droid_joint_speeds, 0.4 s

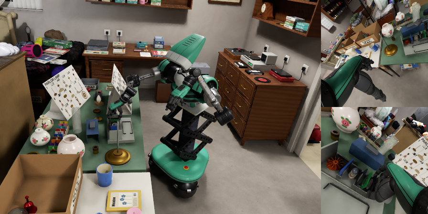R joints 91 19 -70 83 36 -96 78, 660 -58 826, 1 0 -100, 91 -42 1, 31, tips 15 15 124, 15 79 125, 7 45 63, -10 43 56, -22 42 51. L joints 78 65 -14 117 74 -110 33, 483 324 1048, 1 0 -100, -100 -1 -1, 92, tips 15 12 123, 19 -106 124, 4 -85 123, -13 -92 123, -28 -99 105. Torso joints 126. Base. Camera 1378 1238 1701, -58 -67 -46, -78 62 8

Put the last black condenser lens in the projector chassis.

[0.00, 0.00, 0.00, 0.00, 0.00, 0.00, 0.00, 0.83, 0.000, 0.000, 0.000, 0.000, 0.000, 0.000, 0.000, 0.000, 0.000, 0.000, 0.000, 0.000, 0.000, 0.000, 0.000, 0.00, 0.00, 0.00, 0.00, 0.00, 0.00, 0.00, 0.26, 0.000, 0.000, 0.000, -0.004, 0.000, 0.000, 0.006, 0.040, -0.089, 0.005, 0.072, -0.126, 0.012, 0.116, -0.116, 0.000, 0.000, 0.000, 0.000]
